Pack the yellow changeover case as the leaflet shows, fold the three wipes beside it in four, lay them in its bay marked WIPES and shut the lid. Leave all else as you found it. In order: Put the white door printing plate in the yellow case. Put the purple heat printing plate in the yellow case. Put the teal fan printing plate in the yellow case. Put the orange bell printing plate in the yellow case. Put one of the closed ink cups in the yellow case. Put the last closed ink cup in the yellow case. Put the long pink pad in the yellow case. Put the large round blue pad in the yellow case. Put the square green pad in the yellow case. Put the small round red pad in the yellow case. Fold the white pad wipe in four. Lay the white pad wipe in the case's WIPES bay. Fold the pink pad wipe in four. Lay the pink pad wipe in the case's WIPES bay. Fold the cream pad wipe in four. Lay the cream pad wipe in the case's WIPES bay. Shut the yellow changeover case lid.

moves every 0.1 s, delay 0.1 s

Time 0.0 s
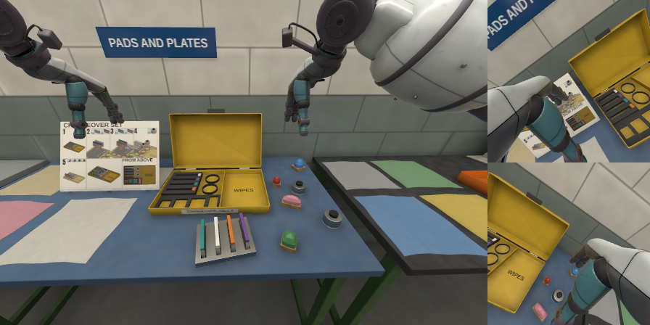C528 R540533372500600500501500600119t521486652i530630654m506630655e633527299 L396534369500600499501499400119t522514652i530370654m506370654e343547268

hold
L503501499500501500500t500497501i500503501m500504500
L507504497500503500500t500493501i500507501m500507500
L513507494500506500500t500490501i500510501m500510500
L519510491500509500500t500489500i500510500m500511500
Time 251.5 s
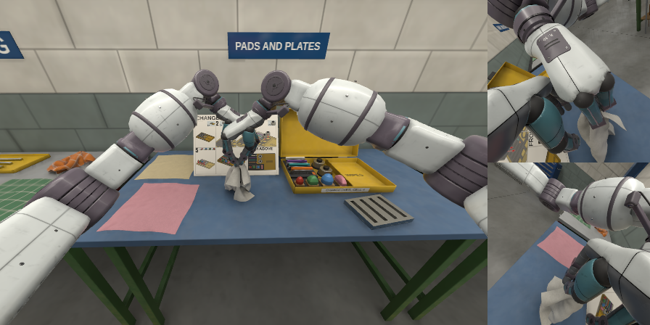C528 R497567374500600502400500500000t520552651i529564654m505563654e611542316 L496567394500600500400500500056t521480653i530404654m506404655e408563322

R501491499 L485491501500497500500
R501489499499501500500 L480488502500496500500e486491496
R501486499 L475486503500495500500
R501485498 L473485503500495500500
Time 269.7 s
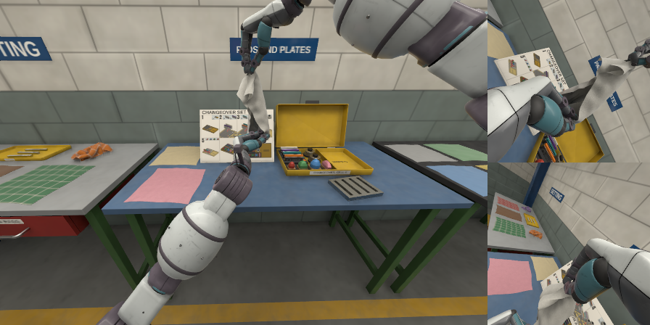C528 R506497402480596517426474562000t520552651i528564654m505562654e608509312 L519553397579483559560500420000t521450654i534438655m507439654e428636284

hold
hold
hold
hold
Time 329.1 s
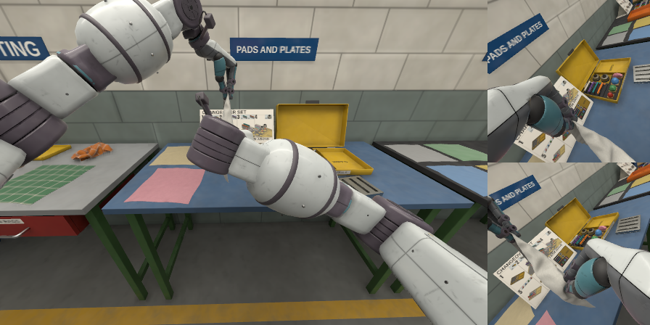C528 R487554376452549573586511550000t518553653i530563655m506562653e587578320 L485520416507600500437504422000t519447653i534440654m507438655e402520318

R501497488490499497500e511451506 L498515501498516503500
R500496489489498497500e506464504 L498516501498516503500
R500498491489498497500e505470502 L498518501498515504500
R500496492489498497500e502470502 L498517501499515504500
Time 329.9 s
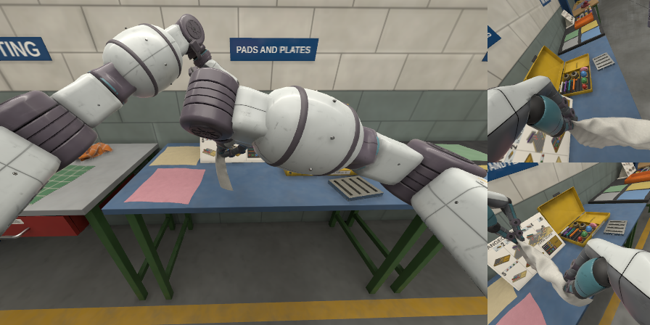C528 R487552366453571552585519550000t518553653i530563655m506562653e594544324 L482535416495600495409493460000t519447653i534441654m507437655e412526323

R500497493489498498500e503471498 L500517500500515504500
R500497493490498498500e503470497 L499517500500514504500
R500497493490498497500e503473497 L500517499500514504500
R502499493490498497500e502473496 L501518499499513504500
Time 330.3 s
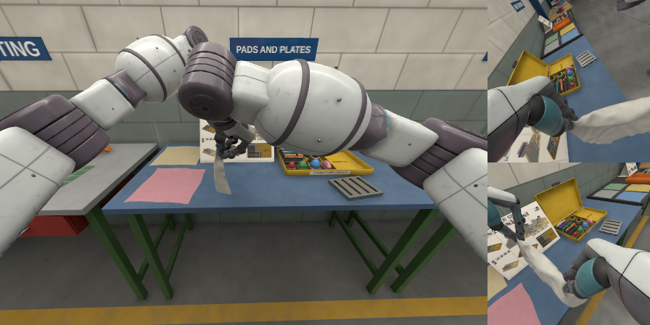C528 R486551362455580540584523549000t518553653i530563655m505562653e594532323 L482542416488599497403488481000t519447653i533441654m507437655e417527325

R505502495492498498500e507481495 L504518500500511504500
R508507497493499498500e509487495 L508519500500508503500
R511511498e513488493 L513519500500505502500
R514516499497501499500e517487491 L515521499499503501500
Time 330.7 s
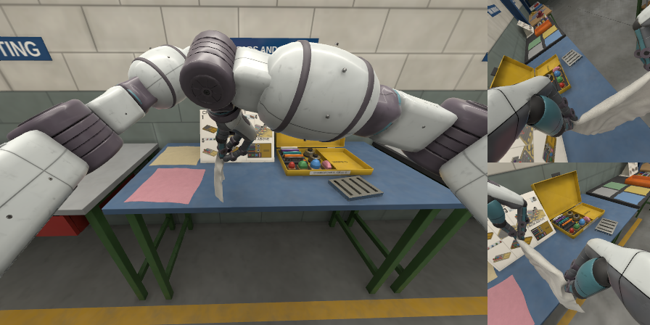C528 R488552360457585531584525548000t518553653i530563655m505562653e597526321 L483549416484599499401484494000t519447653i533441654m507437655e421529326

R515518499e517487490 L517520499
R516519500499501500500e518490490 L518521500500501500500
R517519500499501500500e518497491 L519522500
R518520500499502500500 L519521500501501500500
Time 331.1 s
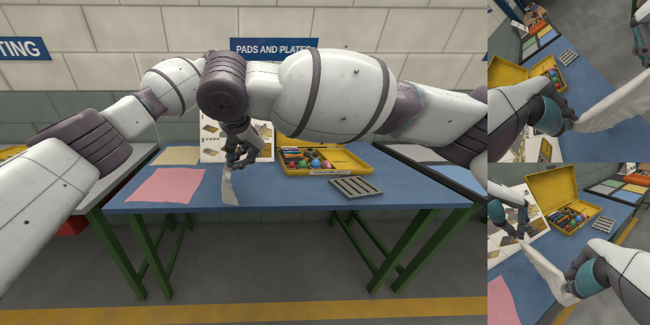C528 R494560359458586529585526546000t518553653i530563655m505562653e604521318 L490558416483599499402483497000t518447653i533441654m507437655e424533327

R518522500 L519523500
R517521500499501499500 L519521500
R517520500499502499500 L520521500
R516519500 L519520500500501500500
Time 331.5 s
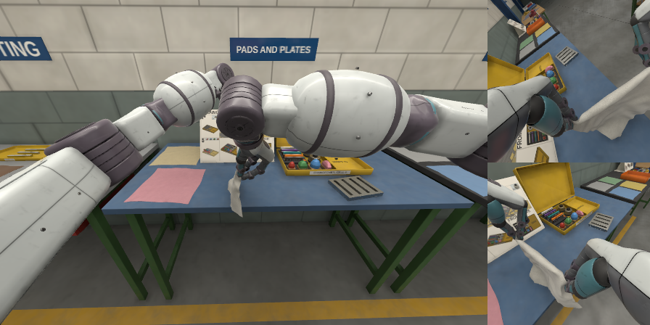C528 R502569359459586529586526544000t518553653i530563655m505562653e610525315 L498567416483598499402483498000t518447653i533441654m507437655e427538328

R516520499499501500500e514509493 L518521500
R517521500499502500500e513508493 L519521500
R517520500e515509492 L519521499
R516520500 L518522500500501499500
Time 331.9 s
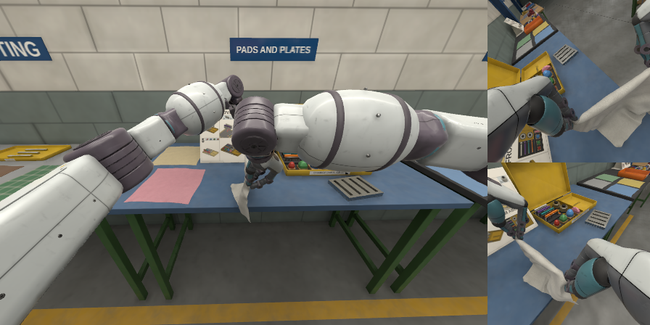C528 R509577359460587530587526542000t518553653i530563655m505562653e616529312 L507576416482598499402482499000t518447653i533441654m507437655e432543329

R516520500500501499500 L519520500
R517522499499502499500 L519523499
R517520500499502500500 L518521500
R517519500499502500500 L518521500
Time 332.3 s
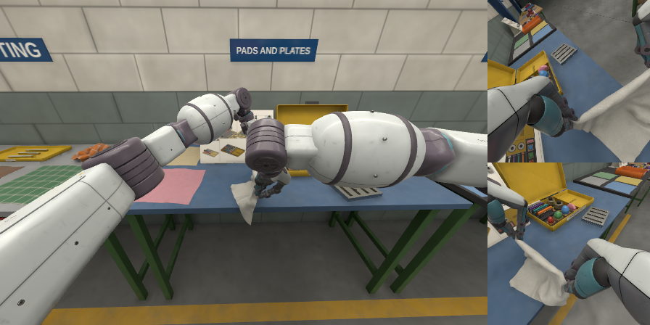C528 R516587359461587530588526540000t518553653i530563655m505562653e622535309 L515586416483599499401483499000t518447653i533441654m507437655e437548330

R516519500e512509492 L519521500
R516519500500502500500e512506492 L518520500501501500500e513507502
R514517500 L515517500e510504501
R511512500500501500500 L512512500
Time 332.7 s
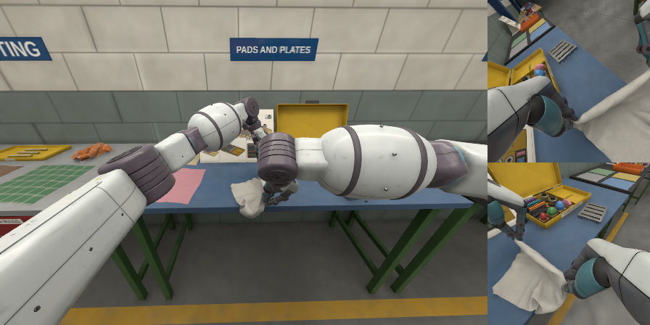C528 R523594359462587530589526537000t518553653i530563655m505562653e627539305 L522594416483599499401483500000t518447653i533441654m507437655e443552330

R507509499 L508510499
R504506500 L505506500
L502502500
hold
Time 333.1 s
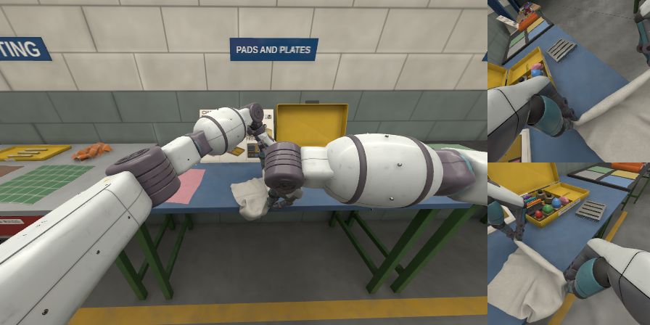C528 R526598359462587530589526537000t518553653i530563655m505562653e630541303 L526598416483599500401483500000t518447653i533441654m507437655e446553330

hold
hold
hold
hold
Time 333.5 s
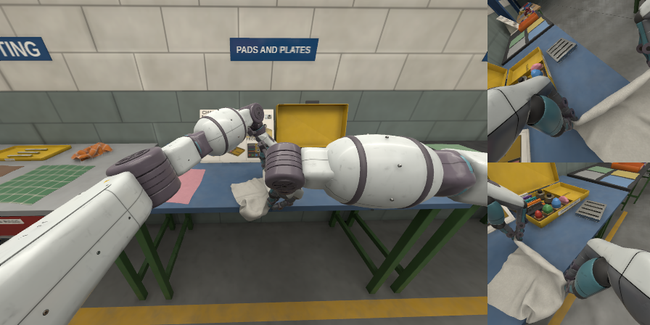C528 R526599359462587530589526537000t518553653i530563655m505562653e630541303 L526598416483599500401483500000t518447653i533441654m507437655e446553330

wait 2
R501501500 L500501500
R502502499 L501502500
R504505499 L503504499
R506508499 L504505499
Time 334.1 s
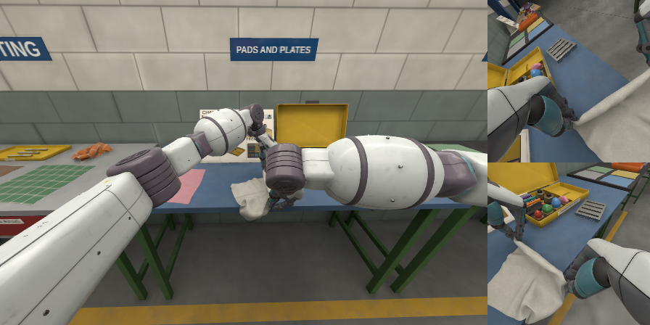C528 R527599359462587530589526537000t518553653i530563655m505562653e631541303 L527599416483599500401483500000t518447653i533441654m507437655e446553330

R507510499 L505507498
R508511499 L505508498
R509513499 L505509498
R510514498 L505509498
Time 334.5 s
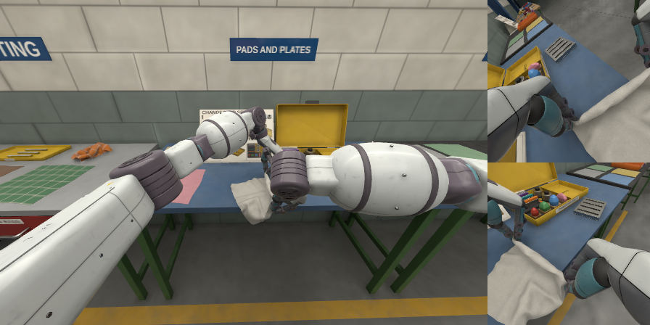C528 R530604359462587530589526537000t518553653i530563655m505562653e633543301 L529602415483599500401483500000t518447653i533441654m507437655e447555330

R509513498e506503494 L506509498
R507511499500500499500 L505508498
R503509499 L501506498499500499500
R499508499500501498500 L498505498499500498500
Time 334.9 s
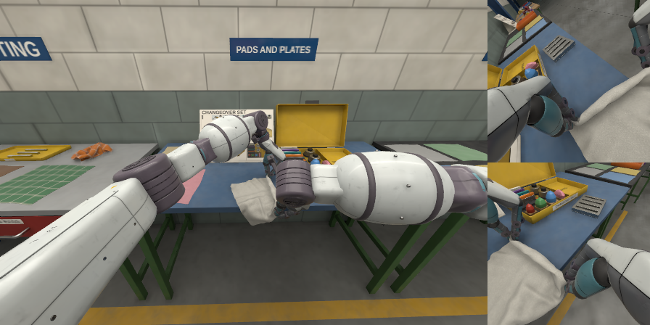C528 R533609358463588530589525537000t518553653i530563655m505562653e635545299 L531605414483599500401483500000t518447653i533441654m507437655e448557329

R494505499501501498500 L494503499500500497500
R490503500501500498500 L491502499500500496500
R487501500501500497500 L489501500500500495500
R486501500501500497500 L489501500500501495500
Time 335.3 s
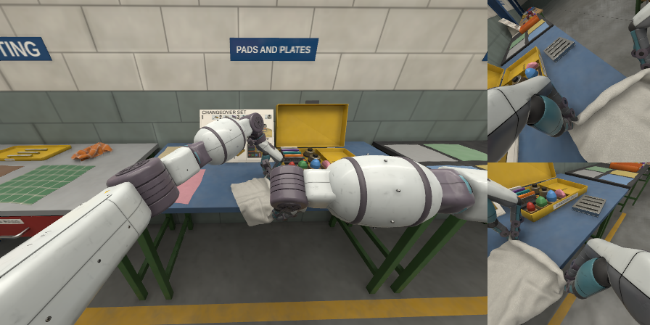C528 R531611358465588531590523537000t518553653i530563655m505562653e633547301 L528607413488599499401488500000t518447653i533441654m507437655e444560329

R486501499501500497500e482496514 L488501500500500495500
R486501499501500497500e484497513 L489501499500500496500i495515493
R486499500501500497500e482498513 L489501499500500496500
R487500500501500497500 L489500500500500496500
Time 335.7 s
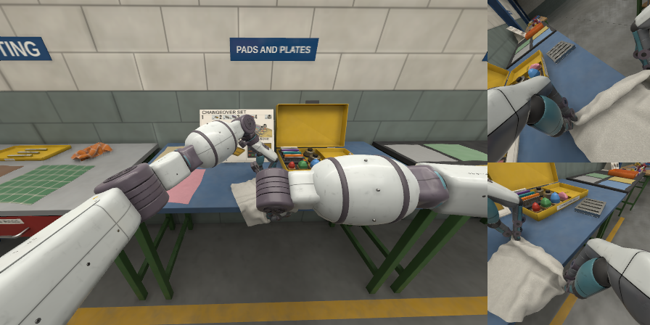C528 R525611358469589533591518537000t518553653i530563655m505562653e626546307 L524607413494600500400494500000t518447653i533441654m507437655e437563328

R489500500 L490501500500500496500
R491501500501500498500 L492501500500500497500e489503498
R494500500 L496501500500501498500e494500499
R496500500 L497500500
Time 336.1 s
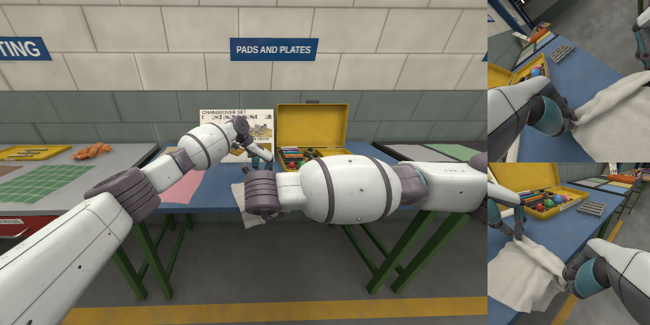C528 R521611358472590534592514537000t518553653i530563655m505562653e620546311 L520607413499600500400499500000t518447653i533441654m507437655e431565327

L499501500499500499500
hold
L500501500500500500500
hold
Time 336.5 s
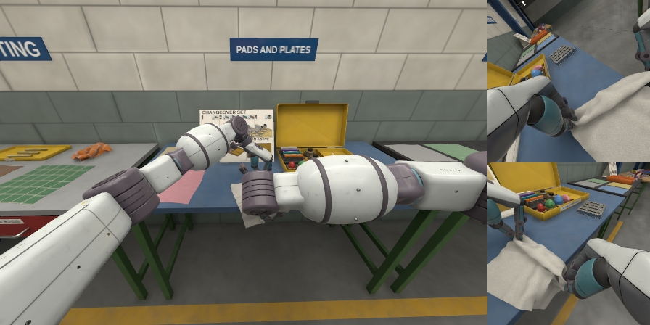C528 R520611358472590534592514537000t518553653i530563655m505562653e619546311 L520607413500600499400500500000t518447653i533441654m507437655e431565327

Rt506526489i499480492m501494497 L500500500
Rt505513494i499492496m500503499
Rt504488501i501514501m500515502
Rt504471501i501528500m499529502
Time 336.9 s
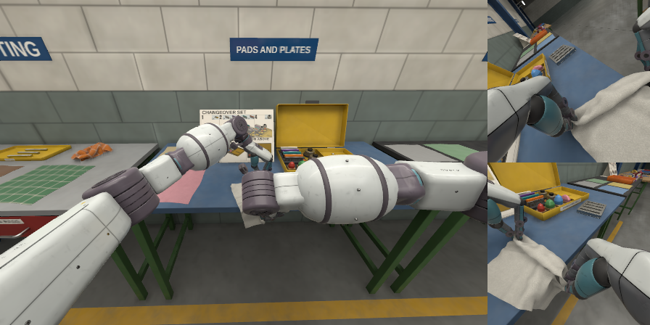C528 R520611358472590534592514537000t517553652i528563655m506564653e619546311 L520607413500600500400500500000t518447653i533441654m507437655e431565327

Rt505469501i501528500m500523501
Rt502476500i500517499m501514499
Rt500491499i501509499m501508499
hold
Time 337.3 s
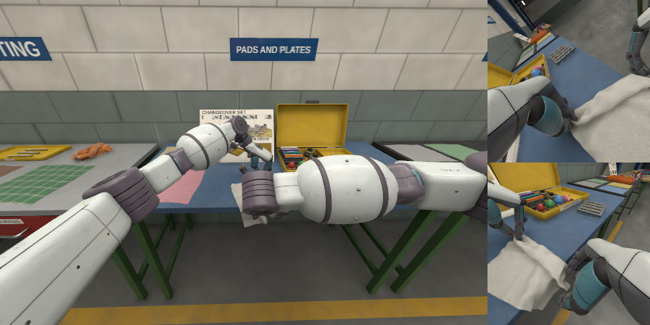C528 R520611358472590534592514537049t522522653i530591654m506591654e619546311 L520607413500600500400500500000t518447653i533441654m507437655e431565327

Ri500503500
hold
hold
hold
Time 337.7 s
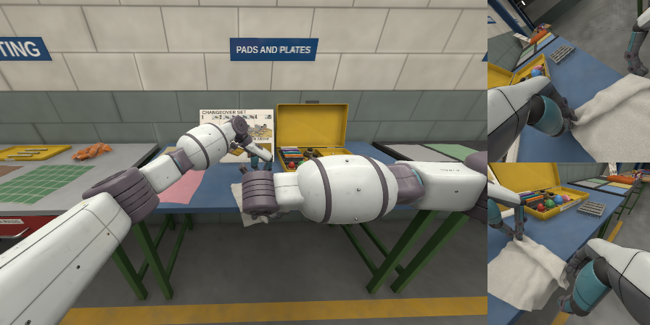C528 R520611358472590534592514537053t521521653i530594654m506594654e619546311 L520607413500600500400500500000t518447653i533441654m507437655e431565327

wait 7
R501499497500498499500
R502497493501496497500
R503494489502493496500
R503492485503491495500
R504491481504489494500e507487495
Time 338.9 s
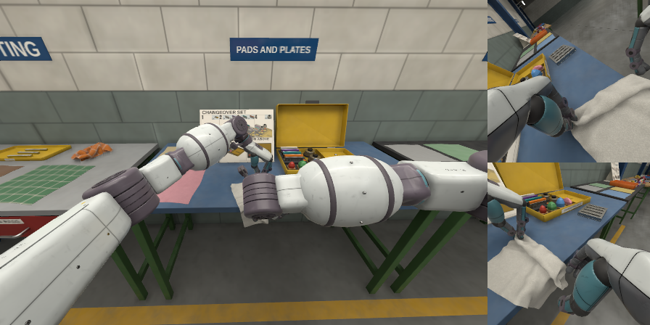C528 R521610355473590534590510543053t521521653i530594654m506594654e620545311 L520607413500600500400500500000t518447653i533441654m507437655e431565327

R504492480504487493500
R504492485504487493500
R504494491503487493500
R505495496503487493500
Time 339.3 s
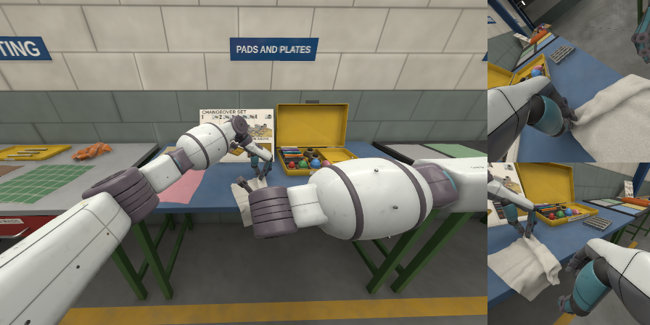C528 R523605347476591535580498560053t521521653i530594654m506594654e625539307 L520607413500600500400500500000t518447653i533441654m507437655e431565327

R505496497504487494500
R505495498504487494500e514490489
R504495498504486493500e513490489
R504495498504486493500e514491488
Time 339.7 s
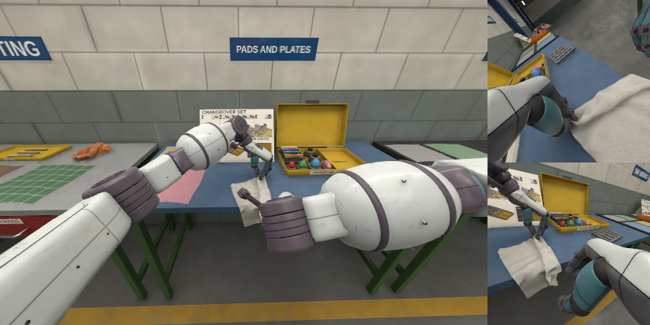C528 R525604346478591535568488572053t521521653i530594654m506594654e629536304 L520607413500600500400500500000t518447653i533441654m507437655e431565327

R505496498504487494500e514492487
R505496498504487494500e516491486
R504495498504487494500
R505495497504487494500
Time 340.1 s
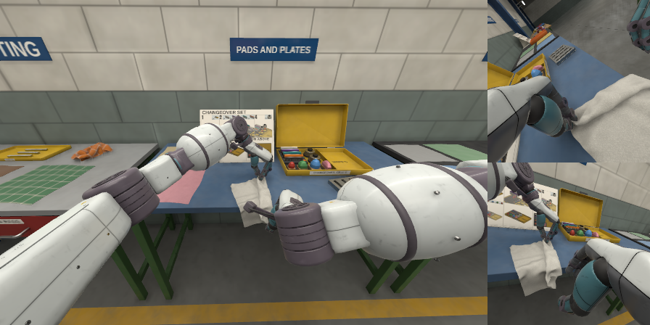C528 R527602345480591537550477583053t521521653i530594654m506594654e634533299 L520607413500600500400500500000t518447653i533441654m507437655e431565327

R505496498504487494500
R505496498504487494500
R503497499503489495500e513494486
R502498501502492497500
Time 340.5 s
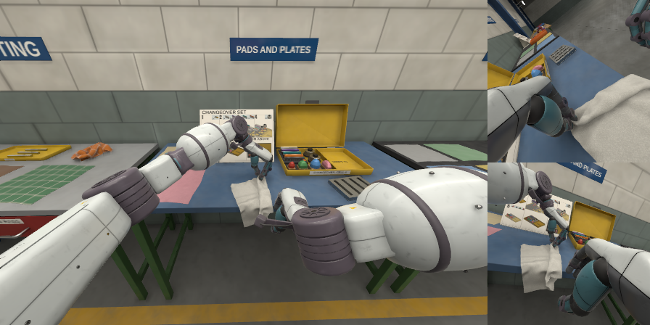C528 R528600345482591538531468590053t521521653i530594654m506594654e641531293 L520607413500600500400500500000t518447653i533441654m507437655e431565327

R501499502501496499500
R501500501
R500500500500500500500
R500500500
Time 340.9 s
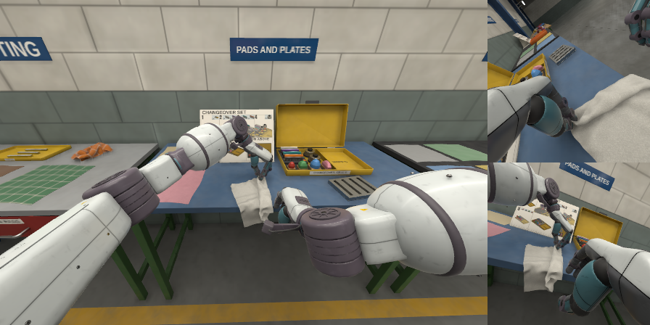C528 R529600345482590539523466591053t521521653i530594654m506594654e643530290 L520607413500600500400500500000t518447653i533441654m507437655e431565327

hold
hold
R501500501501499500500
R501500501501497499500
R502500501501495499500
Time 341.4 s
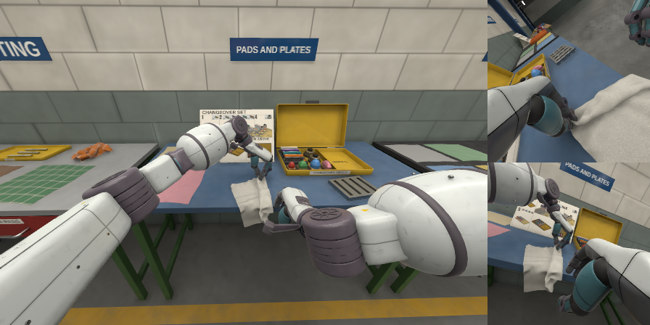C528 R529600345482590539522465591053t521521653i530594654m506594654e644530290 L520607413500600500400500500000t518447653i533441654m507437655e431565327

R504500503502493498500
R506500504503491498500
R507500505504488497500e518502477
R508501505504487497500e518502475
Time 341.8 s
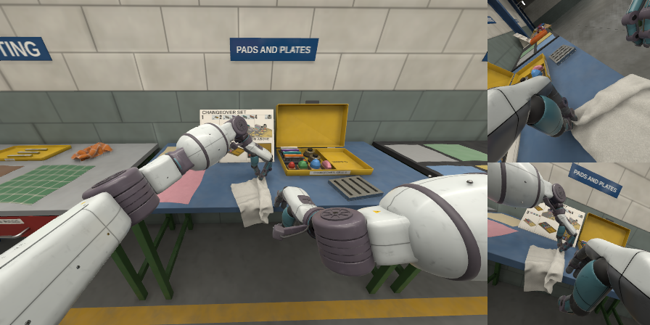C528 R531599347480589540508461592053t521521653i530594654m506594654e650531282 L520607413500600500400500500000t518447653i533441654m507437655e431565327

R508500505504487497500e519502474
R507500505504487497500e517504475
R507500506504486497500e516503475
R508501506504486498500e514504475
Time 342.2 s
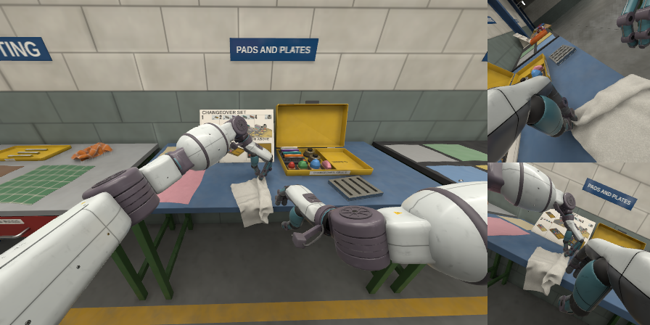C528 R534600349477588541488456589053t521521653i530594654m506594654e656532272 L520607413500600500400500500000t518447653i533441654m507437655e431565327

R508500506505487498500e515501476
R507501505505487498500
R506501505505488498500
R505503504507490500500
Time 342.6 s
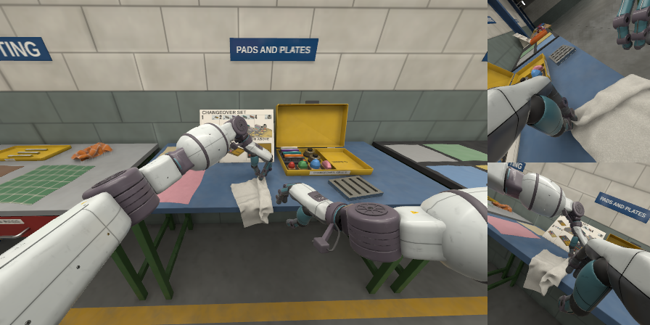C528 R536600352473586543470450581053t521521653i530594654m506594654e661533264 L520607413500600500400500500000t518447653i533441654m507437655e431565327

R504505503509491502500
R503507502510493505500
R502508501512495507500
R501510501513496508500
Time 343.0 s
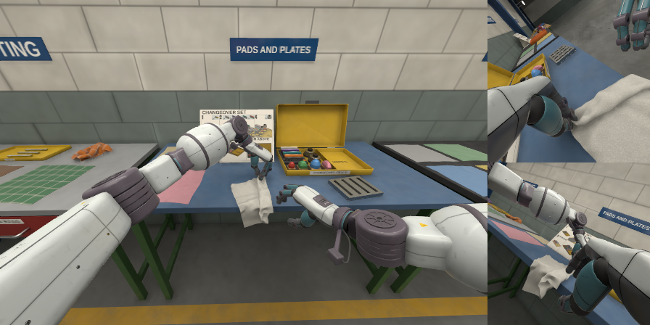C528 R537602353464577552466437570053t521521653i530594654m506594654e664543258 L520607413500600500400500500000t518447653i533441654m507437655e431565327

R500510500514496508500e503529491
R500511501515497508500e501527495
R499511501515497509500e499525499
R499511501515497509500
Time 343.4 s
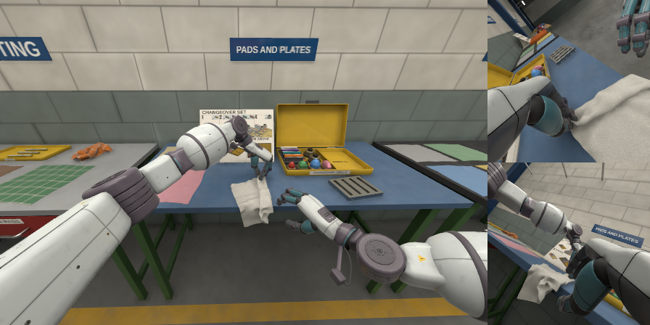C528 R537605354455563563469423555053t521521653i530594654m506594654e665551255 L520607413500600500400500500000t518447653i533441654m507437655e431565327

R499510502515497509500
R499510502514496509500
R499511502514496509500
R498510502514497509500
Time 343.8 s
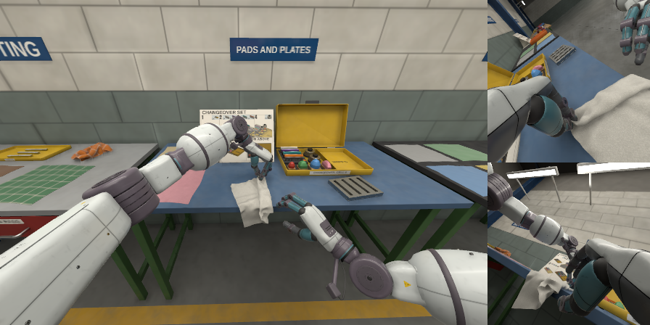C528 R537608355444540572478408534053t521521653i530594654m506594654e663563258 L520607413500600500400500500000t518447653i533441654m507437655e431565327

R498510502514497508500
R498508502512497507500
R499507501510498506500
R499504501506498504500
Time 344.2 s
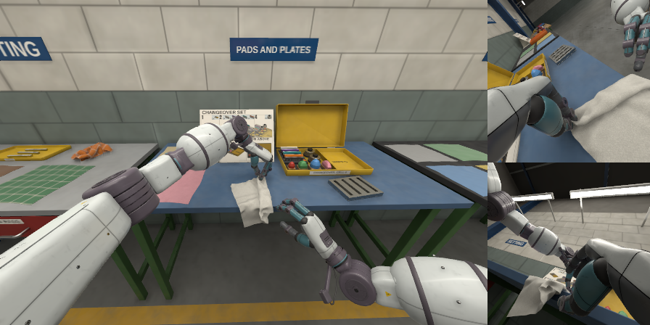C528 R536611355438521575487402516053t521521653i530594654m506594654e659570263 L520607413500600500400500500000t518447653i533441654m507437655e431565327

R499503501503499502500
R499501501502500501500
R500501500
hold
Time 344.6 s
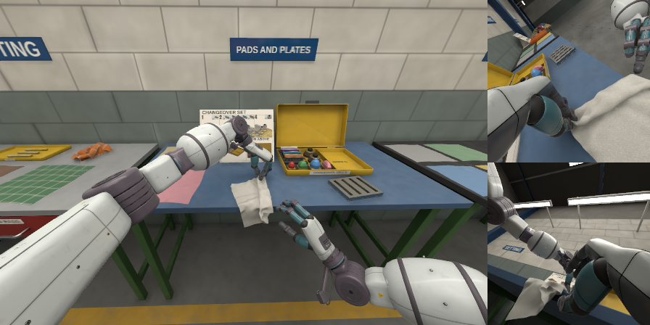C528 R536612356437517576489401513053t521521653i530594654m506594654e657571265 L520607413500600500400500500000t518447653i533441654m507437655e431565327

hold
R499500502
R498501504
R496502506501500501500e495501509
R494502508
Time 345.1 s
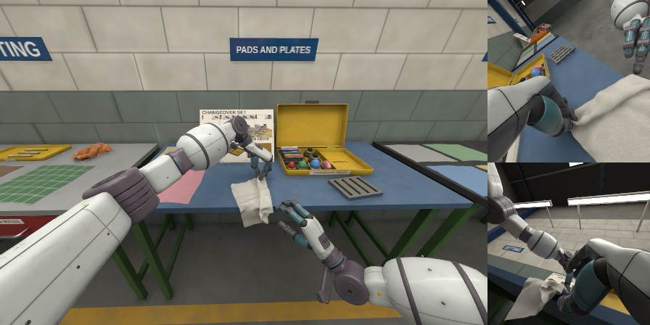C528 R536612356437517576489401513053t521521653i530594654m506594654e657572266 L520607413500600500400500500000t518447653i533441654m507437655e431565327

R493502510501500501500
R493503511501500501500
R492502510501500501500
R492500510
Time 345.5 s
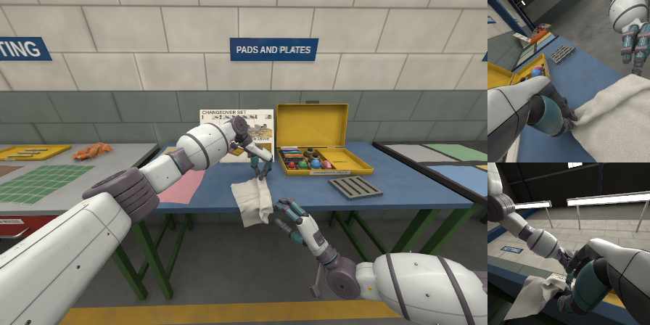C528 R533613360436515576490401511053t521521653i530594654m506594654e654574270 L520607413500600500400500500000t518447653i533441654m507437655e431565327

R492500509
R492500508
R495500506
R497500504
